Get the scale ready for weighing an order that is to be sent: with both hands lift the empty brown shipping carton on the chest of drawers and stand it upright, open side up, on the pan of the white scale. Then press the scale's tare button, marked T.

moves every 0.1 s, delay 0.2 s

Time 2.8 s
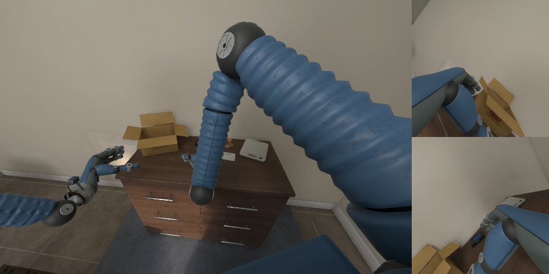C533 R484618397449532580584500554141t527491698i537658699m507658700r478659694e518504339 L394622390564520574574507434141t526509698i537342699m507342699r478341694e335532270

R433514496511501506500e472560501 L493525514504506491500
R441513500510501506500e480555502 L495521514504506492500
R452511503509501505500 L497517512503506493500
R465508505507500504500 L498512511503505494500
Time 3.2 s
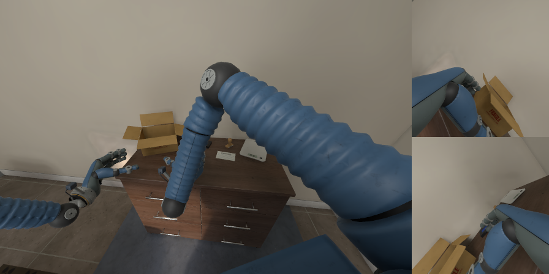C533 R463622396451521584586499551141t527491698i537658699m507658700r478659694e510522339 L392629394571510570570503428141t526509698i537342699m507342699r478341694e336543273

R476506505505499503500 L499508508
R486503503 L500505505501501497500
L501502502500500499500
R498501501501499501500
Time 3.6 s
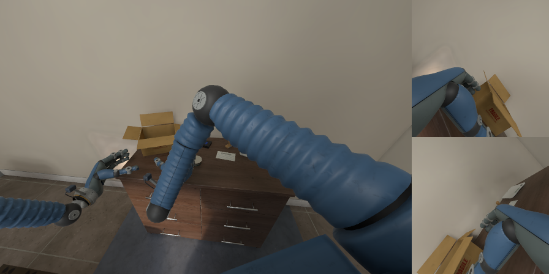C533 R453623397451514586587498549141t527491698i537658699m507658700r478659694e505532338 L392632397575503566566501425141t526509698i537342699m507342699r478341694e338548276

hold
hold
hold
L501500499
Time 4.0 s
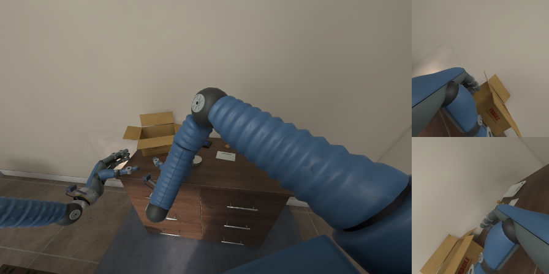C533 R452624397451513586587499550141t527491698i537658699m507658700r478659694e505532338 L392633397575503566566501425141t526509698i537342699m507342699r478341694e338548276

hold
R502500499
R503500499 L502500498
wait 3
R501501500 L502500500
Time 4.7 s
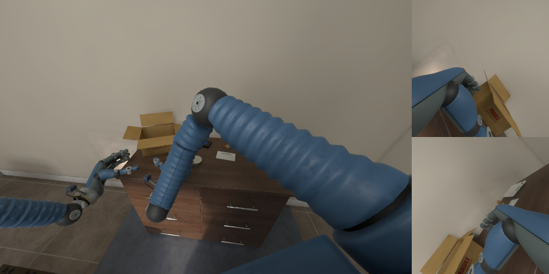C533 R453624397451513586587499550141t527491698i537658699m507658700r478659694e505532338 L392633397575503566566501425141t526509698i537342699m507342699r478341694e338548276

R500502504 L502500502
R497503509500501500500 L502500506
R493506520500503499500e507517507 L502500512
R489510531500505499500e509527509 L503500519
R485515545500506499500 L504501529
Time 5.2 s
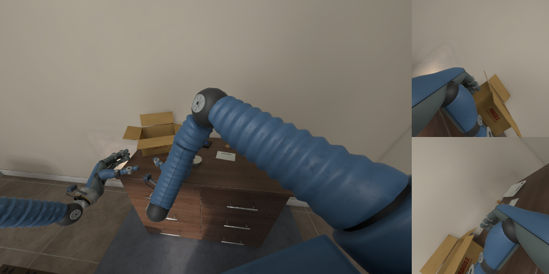C533 R452624399451512586587499550141t527491698i537658699m507658700r478659694e505533339 L392633398575503566566501425141t526509698i537342699m507342699r478341694e338549277

R482519557500505499500e507540508 L505501537
R480521566500501500500 L506502544
R480522571500497500500e518547511 L506501548499500500500
R483521572501489502500e527541515 L506501551
